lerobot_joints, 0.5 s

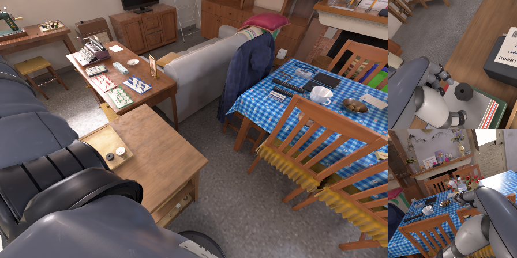R joints -10 46 64 126 82 -75 52, 407 -452 528, 61 63 -48, 78 -59 22, 96, tips 15 -12 123, 21 106 124, 4 106 125, -13 107 122, -28 104 102. L joints -23 111 -93 103 -10 30 -43, -119 558 169, -3 6 -100, 74 67 1, 33, tips 15 -14 124, 15 -79 125, 6 -44 74, -10 -40 66, -22 -40 59. Torso joints 862. Base. Head 35 51. Camera 113 43 748, 52 36 -77, 57 -82 0
{"right_j1.pos": -10.2, "right_j2.pos": 45.8, "right_j3.pos": 63.8, "right_j4.pos": 125.8, "right_j5.pos": 82.2, "right_j6.pos": -74.6, "right_j7.pos": 51.5, "right_grip.pos": 100, "right_thumb_x.pos": 14.9, "right_thumb_y.pos": -12.0, "right_thumb_z.pos": 123.1, "right_index_x.pos": 21.1, "right_index_y.pos": 105.6, "right_index_z.pos": 124.2, "right_middle_x.pos": 3.9, "right_middle_y.pos": 106.3, "right_middle_z.pos": 125.3, "right_ring_x.pos": -12.5, "right_ring_y.pos": 106.7, "right_ring_z.pos": 121.6, "right_little_x.pos": -28.2, "right_little_y.pos": 104.3, "right_little_z.pos": 102.2, "left_j1.pos": -23.3, "left_j2.pos": 111.4, "left_j3.pos": -92.8, "left_j4.pos": 102.9, "left_j5.pos": -9.6, "left_j6.pos": 29.5, "left_j7.pos": -43.5, "left_grip.pos": 34, "left_thumb_x.pos": 15.0, "left_thumb_y.pos": -13.8, "left_thumb_z.pos": 124.1, "left_index_x.pos": 15.1, "left_index_y.pos": -79.2, "left_index_z.pos": 125.2, "left_middle_x.pos": 6.5, "left_middle_y.pos": -43.8, "left_middle_z.pos": 74.4, "left_ring_x.pos": -9.7, "left_ring_y.pos": -39.9, "left_ring_z.pos": 65.7, "left_little_x.pos": -21.8, "left_little_y.pos": -39.7, "left_little_z.pos": 59.0, "t1.pos": 862.2, "forward.pos": 0.0, "left.pos": 0.0, "turn_left.pos": 0.0, "pan.pos": 34.6, "tilt.pos": 50.8}

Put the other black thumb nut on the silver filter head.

{"right_j1.pos": -10.2, "right_j2.pos": 45.8, "right_j3.pos": 63.8, "right_j4.pos": 125.9, "right_j5.pos": 82.2, "right_j6.pos": -74.6, "right_j7.pos": 51.6, "right_grip.pos": 100, "right_thumb_x.pos": 14.9, "right_thumb_y.pos": -12.0, "right_thumb_z.pos": 123.1, "right_index_x.pos": 21.1, "right_index_y.pos": 105.6, "right_index_z.pos": 124.3, "right_middle_x.pos": 3.9, "right_middle_y.pos": 106.3, "right_middle_z.pos": 125.3, "right_ring_x.pos": -12.6, "right_ring_y.pos": 106.7, "right_ring_z.pos": 121.6, "right_little_x.pos": -28.2, "right_little_y.pos": 104.3, "right_little_z.pos": 102.2, "left_j1.pos": -22.8, "left_j2.pos": 114.4, "left_j3.pos": -89.1, "left_j4.pos": 101.3, "left_j5.pos": 0.0, "left_j6.pos": 34.7, "left_j7.pos": -28.9, "left_grip.pos": 34, "left_thumb_x.pos": 15.7, "left_thumb_y.pos": -13.3, "left_thumb_z.pos": 124.2, "left_index_x.pos": 14.9, "left_index_y.pos": -78.8, "left_index_z.pos": 125.0, "left_middle_x.pos": 6.5, "left_middle_y.pos": -43.9, "left_middle_z.pos": 73.7, "left_ring_x.pos": -9.7, "left_ring_y.pos": -39.8, "left_ring_z.pos": 65.6, "left_little_x.pos": -21.0, "left_little_y.pos": -38.9, "left_little_z.pos": 59.7, "t1.pos": 862.2, "forward.pos": 0.0, "left.pos": 0.0, "turn_left.pos": 0.0, "pan.pos": 34.6, "tilt.pos": 50.8}
